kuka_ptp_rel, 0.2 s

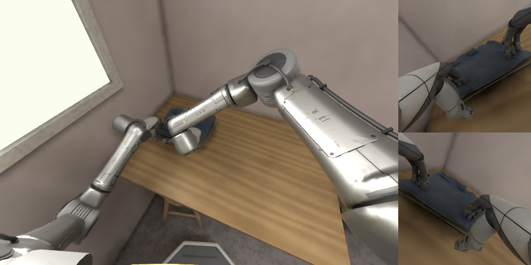R joints 96 12 -112 87 -133 69 -47, 609 72 837, 18 6 -98, 96 -24 16, 65, tips 12 10 134, 25 91 136, 7 92 136, -11 91 131. L joints 18 26 -15 106 30 -67 11, 662 236 837, 12 -15 -98, -94 31 -16, 65, tips 12 -11 134, 25 -91 135, 7 -92 135, -12 -92 131. Torso joints 745. Base. Head 3 48. Camera 135 6 1442, 67 3 -74, 5 -100 0

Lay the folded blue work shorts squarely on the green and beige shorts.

R: PTP_REL {A1 0.03, A2 0.04, A3 0.00, A4 0.02, A5 0.13, A6 -0.04, A7 -0.12}
R: GRIP(64.7)
L: PTP_REL {A1 -0.13, A2 0.06, A3 0.05, A4 0.19, A5 0.10, A6 -0.13, A7 0.05}
L: GRIP(64.5)
